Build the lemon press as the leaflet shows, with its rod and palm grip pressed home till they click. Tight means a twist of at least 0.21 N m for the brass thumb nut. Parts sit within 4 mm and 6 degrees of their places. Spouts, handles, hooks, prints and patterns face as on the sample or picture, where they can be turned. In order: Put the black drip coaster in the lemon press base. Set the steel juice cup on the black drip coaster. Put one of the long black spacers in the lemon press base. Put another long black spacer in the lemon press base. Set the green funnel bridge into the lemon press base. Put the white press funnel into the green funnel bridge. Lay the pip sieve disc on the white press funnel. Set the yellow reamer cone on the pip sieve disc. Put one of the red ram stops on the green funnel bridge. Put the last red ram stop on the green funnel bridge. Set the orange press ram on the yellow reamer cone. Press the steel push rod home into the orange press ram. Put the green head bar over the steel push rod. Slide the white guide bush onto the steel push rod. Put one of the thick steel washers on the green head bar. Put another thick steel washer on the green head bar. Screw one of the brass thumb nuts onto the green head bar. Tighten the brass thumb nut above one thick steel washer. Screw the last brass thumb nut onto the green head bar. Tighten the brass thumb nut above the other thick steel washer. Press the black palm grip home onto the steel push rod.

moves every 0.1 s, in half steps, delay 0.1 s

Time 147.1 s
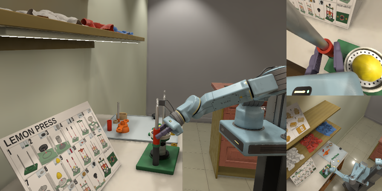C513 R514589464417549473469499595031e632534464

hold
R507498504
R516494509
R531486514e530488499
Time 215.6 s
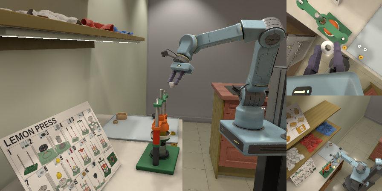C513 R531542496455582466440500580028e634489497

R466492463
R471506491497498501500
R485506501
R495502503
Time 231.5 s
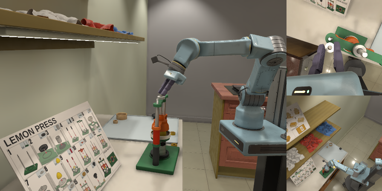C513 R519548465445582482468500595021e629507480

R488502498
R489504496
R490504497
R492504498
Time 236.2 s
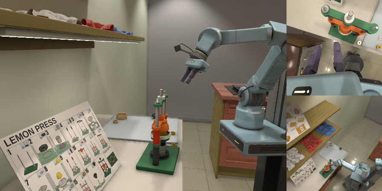C513 R544537477445582482468500595030e653493489

R500570582
R489576578
R486576575
R484578575
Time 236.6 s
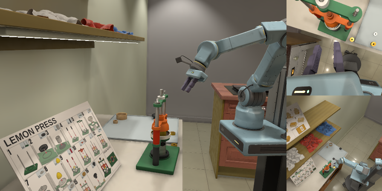C513 R546551494445582482468500595030e652488496

R485576573e434486529
R485576573e427494522
R484576575e422504514
R484576575e415518502
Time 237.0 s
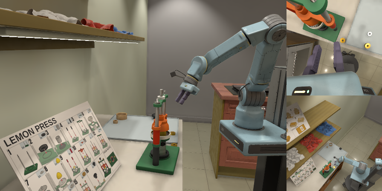C513 R542569511445582482469499595030e637484502

R485576573e410532492
R482576574e403544489
R481576576e398554492
R484576575
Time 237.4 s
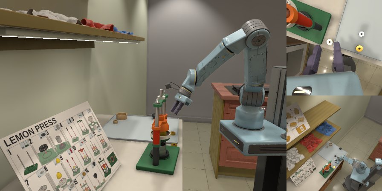C513 R539584525446582482469500595030e618491501

R485576573
R484576575
R484570568
R488558557
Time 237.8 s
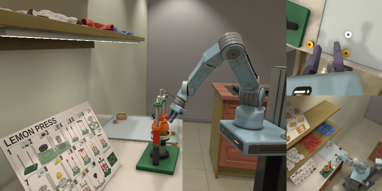C513 R535601542446582482468500595030e594505503

R492548544
R493538535
R494524523
R497510510
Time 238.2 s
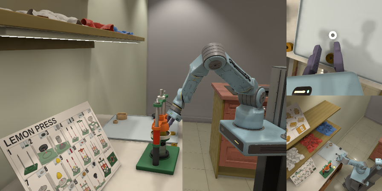C513 R533614555446582482468500595030e580515509

hold
hold
hold
R490506497500500500505
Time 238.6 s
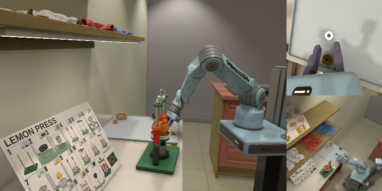C513 R532615556446582482468500595030e579516510

R479514493
R471524491498500499500
R472530489
R482528490
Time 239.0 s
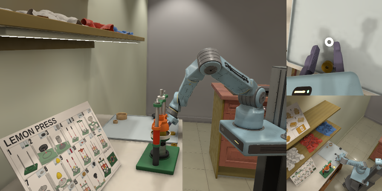C513 R527619554446582481468500595035e577520509

R494522494
R501514498
hold
hold
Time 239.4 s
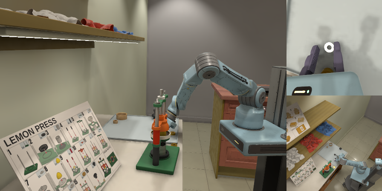C513 R526624553446582482468500595035e575525508

hold
R500500500499500502481
hold
hold
hold
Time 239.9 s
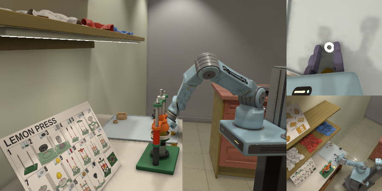C513 R526624553445582481468500595023e574525508

hold
hold
R500500500501500498493
R500500500501500498504
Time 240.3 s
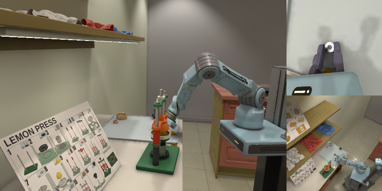C513 R526624553445582481468500595021e574525508

R500496500
R501484498
R501466496499500502500
R502446492e531456495
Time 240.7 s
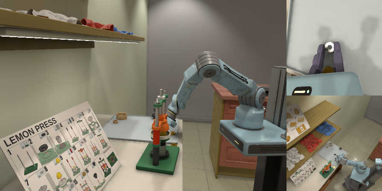C513 R526621553446582481468500595021e575523508

R505428485502498501500
R513418466502494501500
R520414452500490500500
R523412444500490500500
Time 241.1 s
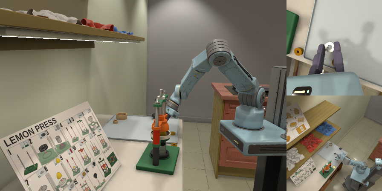C513 R528605548446582480465500594021e586510507

R521412442500490500500
R521412442500490500500e593430505
R521412444500488500500e593436512
R521410442500488500500e592442520
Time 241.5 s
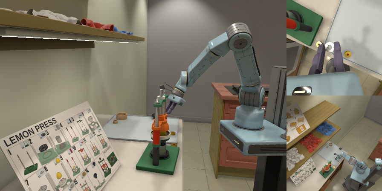C513 R533585535447581476458500591021e606493507

R519410441500488500500e589448523
R516412438501488498500e581458522
R510414438501488498500e570470517
R500414435500488500500e556482510
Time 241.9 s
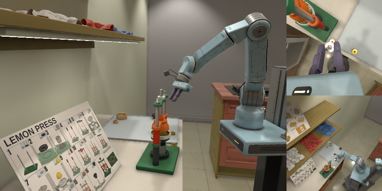C513 R537565522450582471449499586021e626481512

R494418435498486499500e538492500
R482430439498486499500e515500492
R471448453500488500500
R469476473
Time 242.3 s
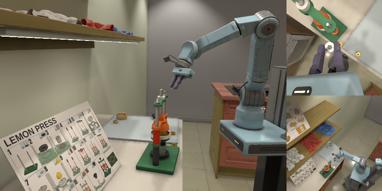C513 R535548508453582466441500581021e634479513

R471500493
R483506501499498502500
hold
hold
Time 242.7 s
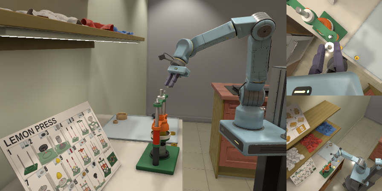C513 R529547506454582465439500579021e630481511

hold
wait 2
R498502499
R492502498
R491502495
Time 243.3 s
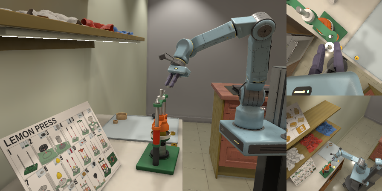C513 R530547506454582465439500579021e630481511

R492502493501500498500
R492502493
R489504494
R491504495
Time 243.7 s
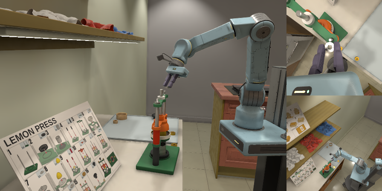C513 R528548505455582465439500579021e628482509

R491502495
R492504493
R494506494
R495508496
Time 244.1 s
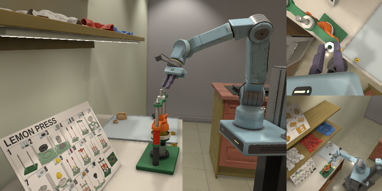C513 R526549504455582465439500579021e626483508

R497508497
R496510499
R500510500
R500510500
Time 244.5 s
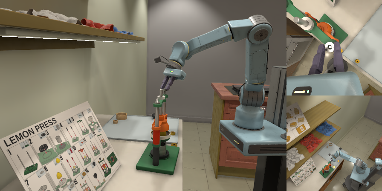C513 R525551503455582465439500579021e625485507

R500512500
R500512500
R500512500
R500512500
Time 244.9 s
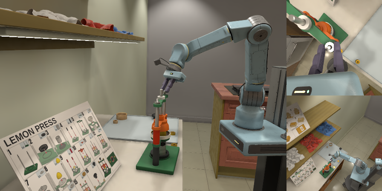C513 R525553503455582465439500579021e624485506

R500510500
R500510500
R500512500
R500512500
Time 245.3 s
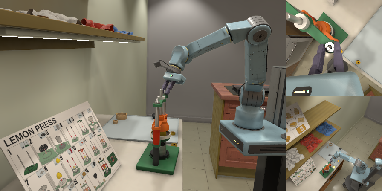C513 R525555503455582465439500579021e623486506

R500498500
hold
R498494499
R500494500
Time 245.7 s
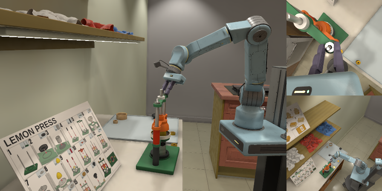C513 R525555503455582465439500579021e623485506

hold
hold
R500498500500500500510
R500498500500500500509
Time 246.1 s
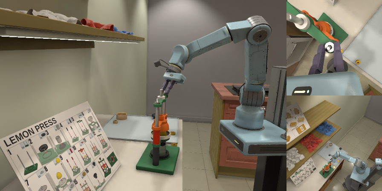C513 R525555503455582465439500579021e624485506

hold
hold
R499494502
R499484504
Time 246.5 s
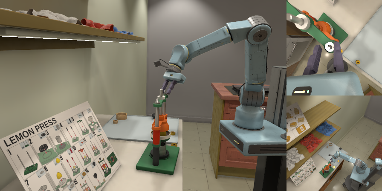C513 R525554503455582465439500579030e624485506

R499472504500498500500
R503462505503492499500
R512466508507478498500
R525486514511460497500
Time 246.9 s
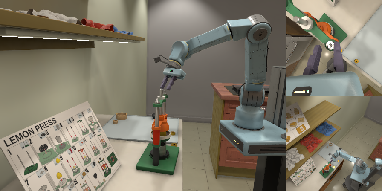C513 R525549504456582465437499578030e625483509

R531502521514448496500
R537506523516442497500
R539508523516438497500
R538510525518436495500
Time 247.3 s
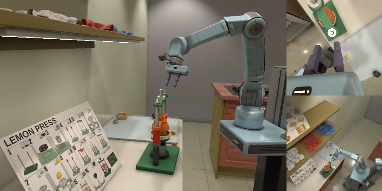C513 R531547508471587460413494550030e623479519

R536510526518438495500
R536512525518438497500
R536516525518436497500
R533520521517436499500
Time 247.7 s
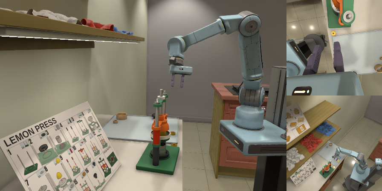C513 R540550513492593464400493503030e621477526

R529524520515438501500e491502501
R527530519514438502500
R522536516513436504500
R519538513511436506500
